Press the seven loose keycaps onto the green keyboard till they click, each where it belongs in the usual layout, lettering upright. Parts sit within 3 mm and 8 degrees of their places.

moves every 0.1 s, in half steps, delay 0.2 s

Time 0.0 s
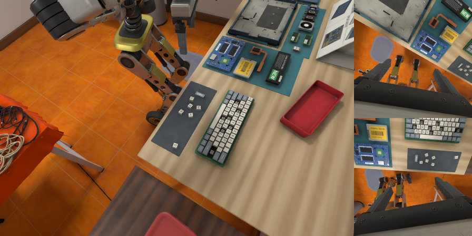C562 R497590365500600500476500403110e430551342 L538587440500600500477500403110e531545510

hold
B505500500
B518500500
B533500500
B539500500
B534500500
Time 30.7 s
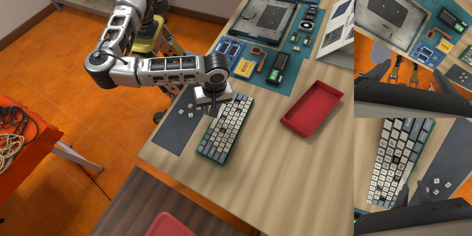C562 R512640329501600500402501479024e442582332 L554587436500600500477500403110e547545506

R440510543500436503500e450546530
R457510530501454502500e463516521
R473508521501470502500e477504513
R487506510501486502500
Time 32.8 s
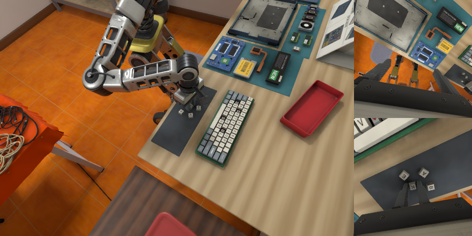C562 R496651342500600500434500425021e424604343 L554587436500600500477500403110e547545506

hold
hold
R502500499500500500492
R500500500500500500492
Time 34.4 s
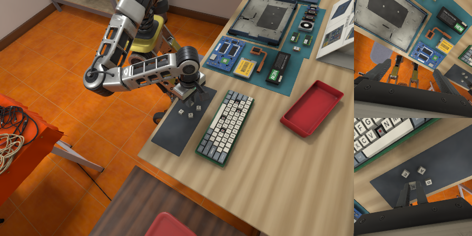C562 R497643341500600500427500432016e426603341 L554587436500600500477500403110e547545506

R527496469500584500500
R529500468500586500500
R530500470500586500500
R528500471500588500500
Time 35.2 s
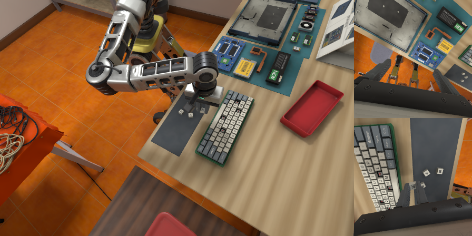C562 R508640328500600500410500543016e436591335 L554587436500600500477500403110e547545506

R528498471500588500500
R527500469499588498500
R529500468499586498500
R530502470500586500500
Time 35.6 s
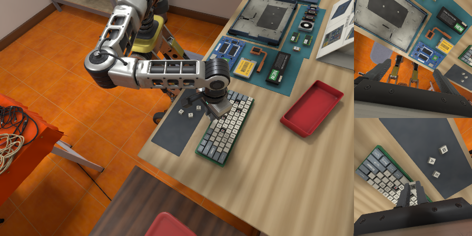C562 R514639322500600501454499589016e443580332 L554587436500600500477500403110e547545506

R528502471500586500500
R525504473500576500500
R520506477500562500500
R514504485497544500500
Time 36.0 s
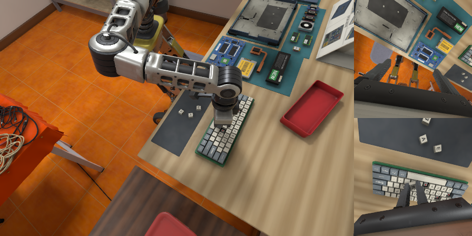C562 R520640315500600500516500599016e452570332 L554587436500600500477500403110e547545506

R508502491499528498500
R504504495
R502506499500504500500
hold
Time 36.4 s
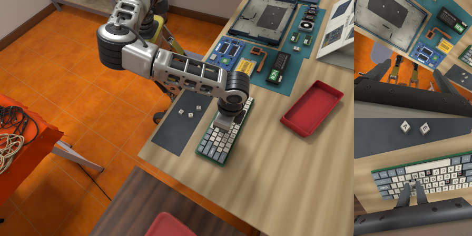C562 R524641312500600500550500587016e457566333 L554587436500600500477500403110e547545506

hold
R500500500
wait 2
R500508500
R498516501
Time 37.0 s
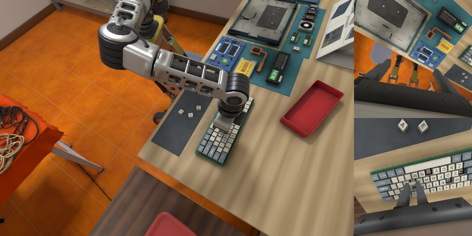C562 R524641312500600500551500586016e458566333 L554587436500600500477500403110e547545506

R497516500
R500512500
R500508500
R500506500500500500510
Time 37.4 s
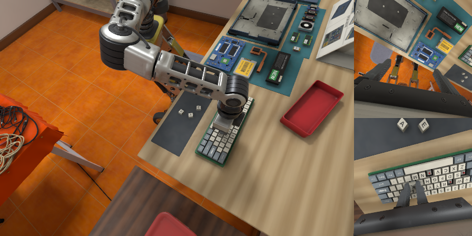C562 R524644312500600500551500586016e458566332 L554587436500600500477500403110e547545506

R500504500500500500505
R500500500
hold
hold
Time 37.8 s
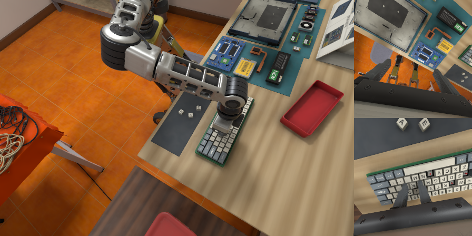C562 R524645312500600500551500586026e459567333 L554587436500600500477500403110e547545506

hold
hold
R500494500
R500490500500500500479
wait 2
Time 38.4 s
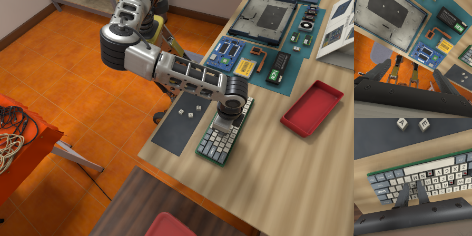C562 R524644312500600500551500586021e458567332 L554587436500600500477500403110e547545506

hold
hold
R502506499
R502514499
R500518500
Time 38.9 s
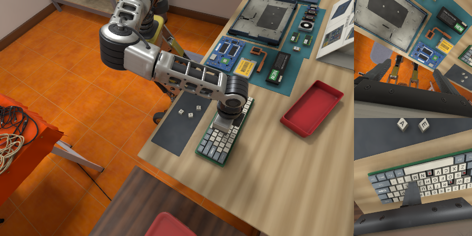C562 R524644312500600500551500586000e458566333 L554587436500600500477500403110e547545506

R498520501e503510498
R498520501
hold
hold
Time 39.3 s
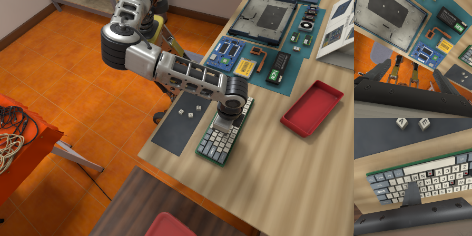C562 R524645312501600499551500586000e459567332 L553587436500600500477500403110e547545506

hold
R498502501
R497484502503500500524
R486476508
R473474518500502500500
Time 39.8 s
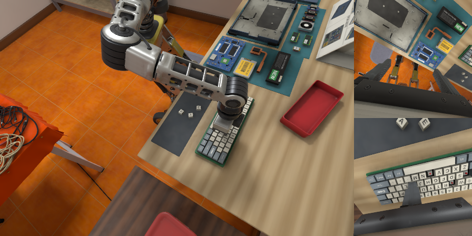C562 R524645312500600499551500586000e459567332 L554587436500600500477500403110e547545506

R453484528500506500500
R439492539500508500500
R427498550501508502500e415632514
R420500553501508502500e423634531
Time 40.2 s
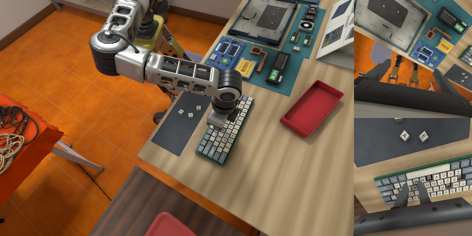C562 R518640315500600500553500585024e449572332 L554587436500600500477500403110e547545506

R411502552500510503500e427610543
R414506552498510501500e427572546
R424510545500508503500e432534539
R437510535501506502500e444518535
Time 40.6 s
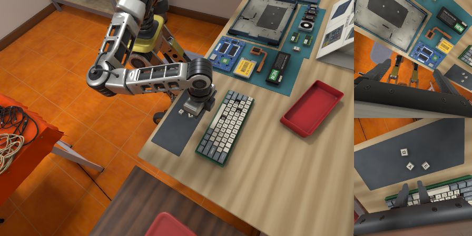C562 R502640326501600500558500582024e432599338 L554587436500600500477500403110e547545506

R455508527501506502500
R472508519
R487506510
R494506502
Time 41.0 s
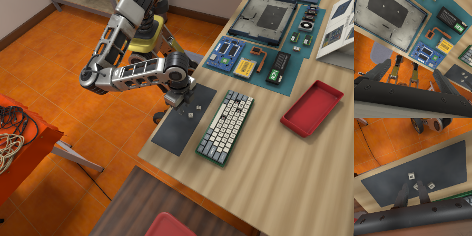C562 R488642334501600500562500578024e419606346 L554587436500600500477500403110e547545506

hold
R500502500
hold
hold
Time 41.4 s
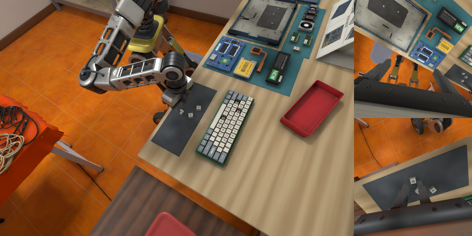C562 R487643335500600500562500578024e418607347 L554587436500600500477500403110e547545506

hold
R500520500500502500500
R500536500500504500500
R500536500
R500526500500500500497
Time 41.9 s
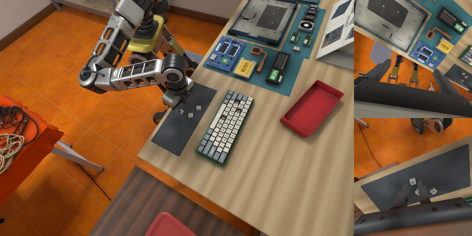C562 R487646335500600500563500578024e418607347 L554587436500600500477500403110e547545506

R500516500
R500508500
R500504500
hold
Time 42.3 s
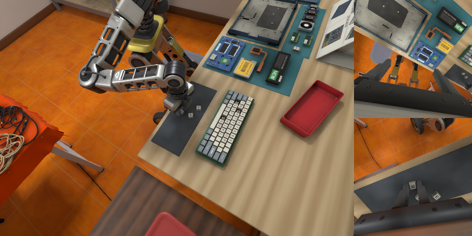C562 R487651335500600500563500577021e417608348 L554587436500600500477500403110e547545506

hold
R500500500500500500494
hold
hold
hold
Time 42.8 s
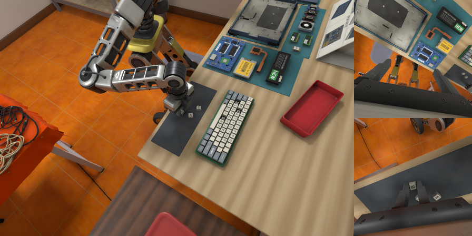C562 R487651335500600500563500577017e417608348 L554587436500600500477500403110e547545506

R500502500500500500492
R500502500500500500492
R500502500500500500492
hold
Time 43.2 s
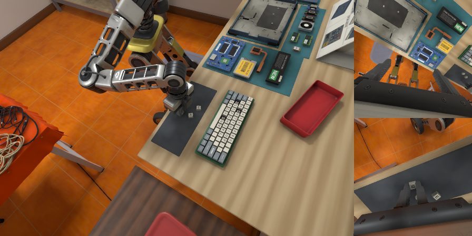C562 R487651335500600500563500577016e417608348 L554587436500600500477500403110e547545506

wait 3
R498486501
R500470500
R509458498500490500500
R519456496500476500500
R533464490500460500500
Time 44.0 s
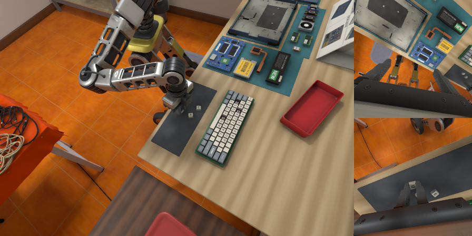C562 R487647335500600500563500578016e417608348 L554587436500600500477500403110e547545506

R545476486500446500500
R554486485500434500500
R558494484500426500500
R561500484502424499500
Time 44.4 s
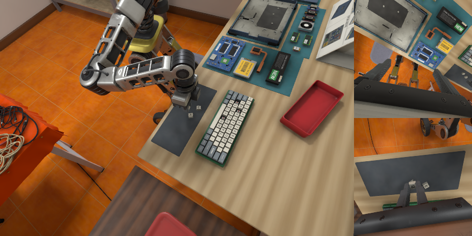C562 R495640333500600500534500594016e424602342 L554587436500600500477500403110e547545506

R561500484500424497500
R560500483499424498500
R560500483499424498500
R560500483500424500500
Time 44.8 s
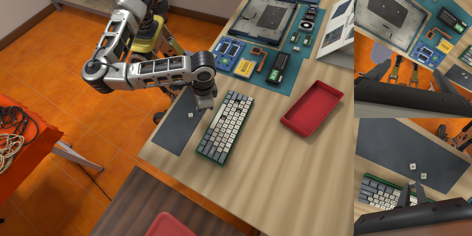C562 R507640330500600500478500598016e434591335 L554587436500600500477500403110e547545506

R558502484502426499500
R552504486502434499500e552454496
R542506489499446498500
R530506493499462498500
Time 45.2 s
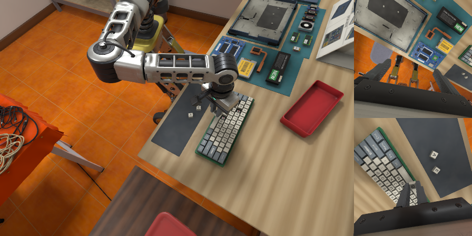C562 R520640326499600500430499572016e448576332 L554587436500600500477500403110e547545506

R519502496500476500500
R509504498500488500500
Re504488502
R499504498
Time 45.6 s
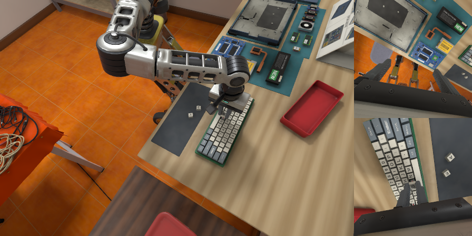C562 R526641325500600500414500552016e455571332 L554587436500600500477500403110e547545506

hold
hold
hold
R500508500
R501516502
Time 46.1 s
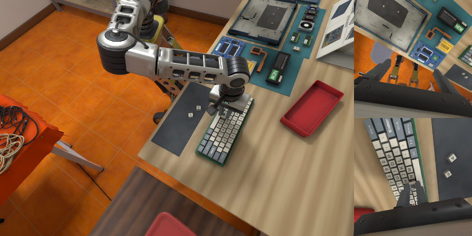C562 R526641324500600500414500551016e456569332 L554587436500600500477500403110e547545506

R500516500
R500512500
R500508500
R500506500500498500510
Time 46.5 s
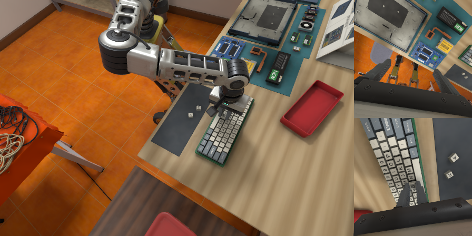C562 R526644325500600500414500551016e457569332 L554587436500600500477500403110e547545506

R500502500500498500505
hold
hold
hold
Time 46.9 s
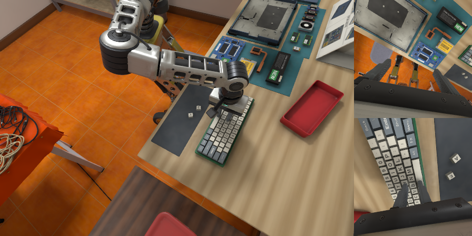C562 R526645325500600500414500550022e457569332 L554587436500600500477500403110e547545506

hold
R500494500
R500490500500502500479
R500492500
R499498498500500500500
hold
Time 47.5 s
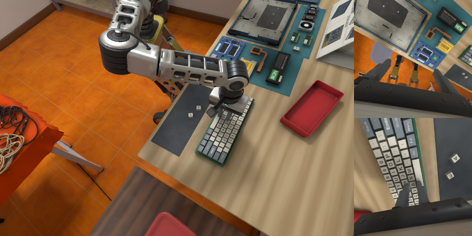C562 R526644325500600500414500551007e457569332 L554587436500600500477500403110e547545506

R500502500
R500508500
R500514500
R500518500
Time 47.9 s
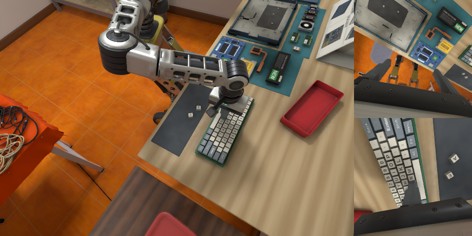C562 R526644324500600500414500551000e457569332 L554587436500600500477500403110e547545506

R500520500
R500520500
hold
hold
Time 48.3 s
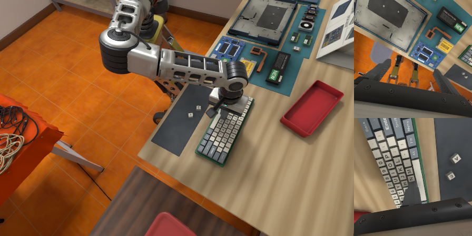C562 R526645324500600499414500551000e457569332 L553587436500600500477500403110e547545506

R498502501
R496484501503498500524
R481476504502488499500
R457476510500476500500
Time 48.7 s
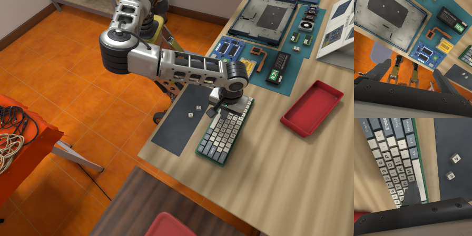C562 R526645324500600500414500551000e457569332 L554588436500600500477500403110e547545506

R426486516500460500500
R407496520500448500500
R403504524500446500500e404630532
R410508520498450501500
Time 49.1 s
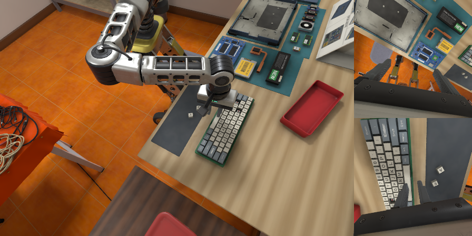C562 R514641327500600500405500530024e445578332 L554587436500600500477500403110e547545506

R431510515500462503500
R454508509500476503500
R478506504500488503500
R493506500
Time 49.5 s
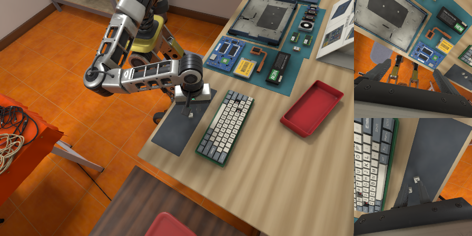C562 R498642331501600500400501498024e428601340 L554587436500600500477500403110e547545506

hold
R500502500
hold
hold
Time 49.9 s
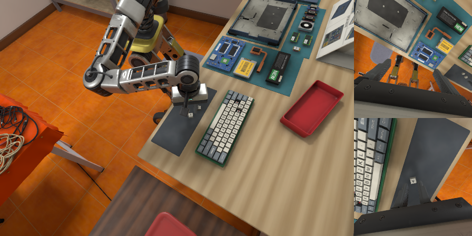C562 R496643331500600500400500495024e426603341 L554587436500600500477500403110e547545506

R499520498
R499536498502502499500
R499536498
R499526498500502500497
R500516500
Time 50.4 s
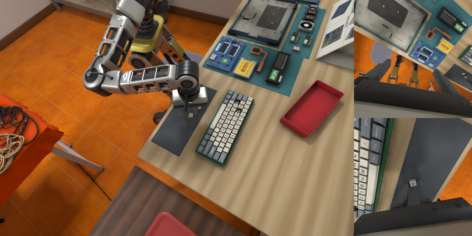C562 R496648331500600501400500496024e425603342 L554587436500600500477500403110e547545506

R500508500
R500504500
hold
hold
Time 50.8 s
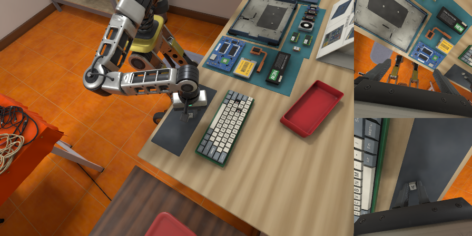C562 R496651331500600500400500497021e425604342 L554587436500600500477500403110e547545506

R500500500500500500494
hold
R500500500
R500500500500500500491
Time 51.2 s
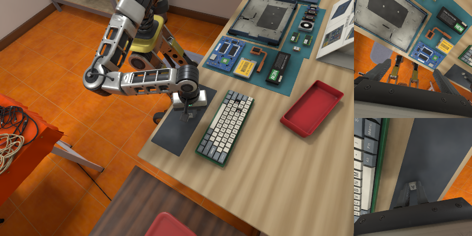C562 R496651331500600500400500497017e425604342 L554587436500600500477500403110e547545506

R500500500500500500491
R500504500500500500492
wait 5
R500486500
R503470500500502500500
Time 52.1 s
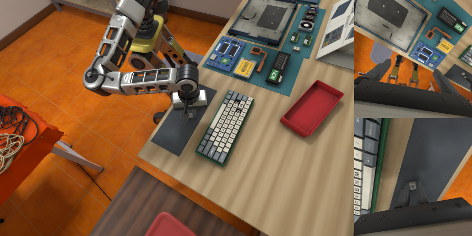C562 R496651331500600500400500497016e425604342 L554587436500600500477500403110e547545506

R508458501500512500500
R518458504500524500500
R532464506500542500500
R544474509500558500500
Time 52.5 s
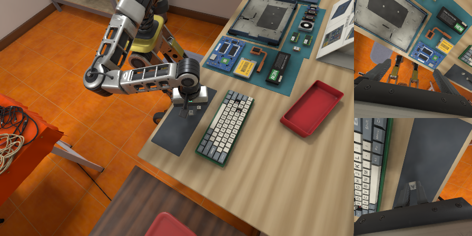C562 R497644331500600500400500503016e426603341 L554587436500600500477500403110e547545506

R553486510500570500500
R557496512500578500500
R560498513499582498500
R560498513500582497500
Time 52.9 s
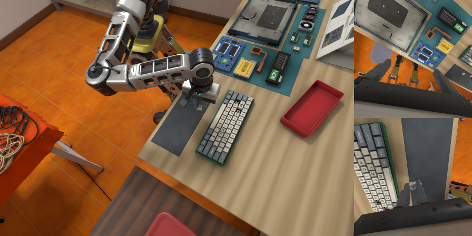C562 R505640333499600500408499539016e434595336 L554587436500600500477500403110e547545506

R560500513500580497500e564408489
R560502513502580499500
R561502514502582499500
R560500513499582498500
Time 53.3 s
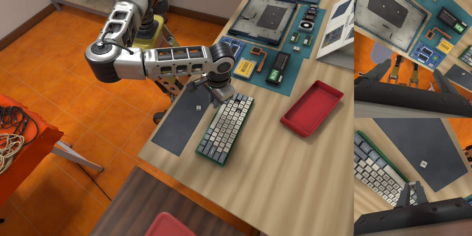C562 R519639336499600500453500588016e446576332 L554587436500600500477500403110e547545506

R560502513499582498500
R558502514502580499500
R551504511502570499500e558480514
R543504510499558498500e547490512
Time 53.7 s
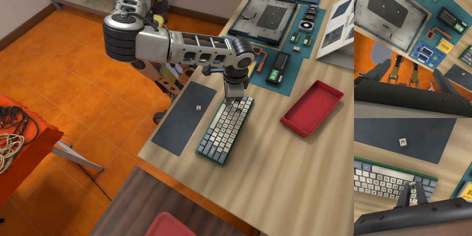C562 R532640339500600500512500599016e462562334 L554587436500600500477500403110e547545506

R529504505499540498500
R520504503500526500500
R508504501
R503504500
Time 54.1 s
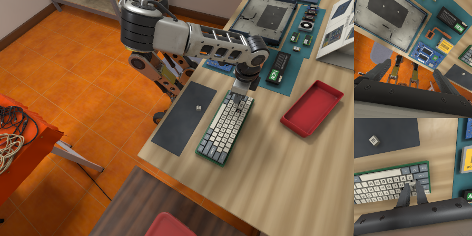C562 R540641340500600500548500588016e473559336 L554587436500600500477500403110e547545506

R500504500
R500502500500500500500
hold
hold
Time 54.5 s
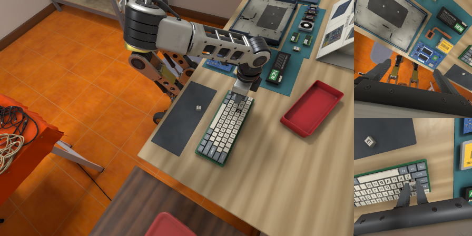C562 R541641340500600500551500586016e475559337 L554587436500600500477500403110e547545506

R497508500
R497516500
R497518500
R500512500
R500508500
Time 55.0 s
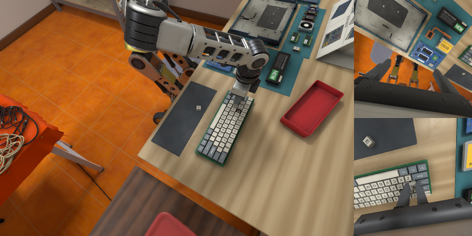C562 R541644340500600500551500586016e475559337 L554587436500600500477500403110e547545506

R500504500500500500510
R500502500500500500505
hold
hold
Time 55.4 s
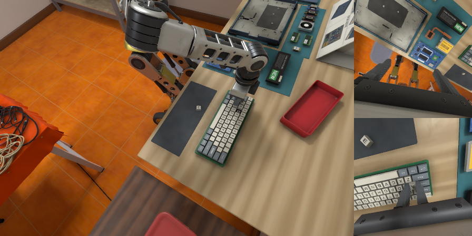C562 R540645340500600500551500586016e475560337 L554587436500600500477500403110e547545506

hold
hold
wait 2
R501494502
R501490502500500500479
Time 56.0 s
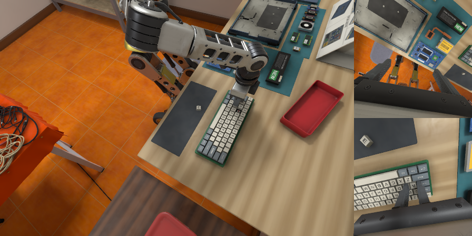C562 R541645340500600500551500586021e475560337 L554587436500600500477500403110e547545506

R500492500
hold
hold
hold
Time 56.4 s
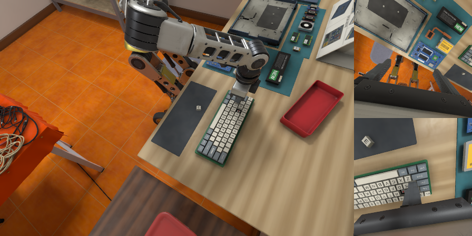C562 R541644341500600500551500586000e475559337 L554587436500600500477500403110e547545506

R502508499
R502514499
R500518500
R500520500
R500520500
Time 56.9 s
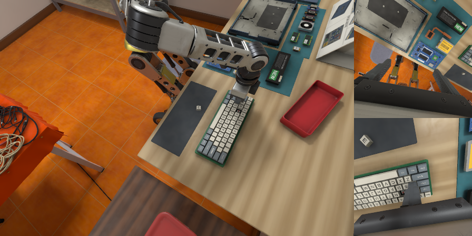C562 R541645340500600500551500586000e476559337 L554587436500600500477500403110e547545506

R500520500
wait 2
R500502500
R497484500500500500524
R484476499500494500500
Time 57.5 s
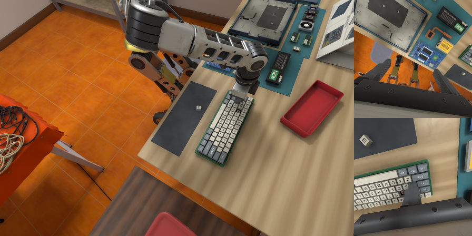C562 R541645340500600500551500586000e476559337 L553587436500600500477500403110e547545506

R464474499502488499500
R440484497502480499500
R421490495500474500500
R416496496498472501500
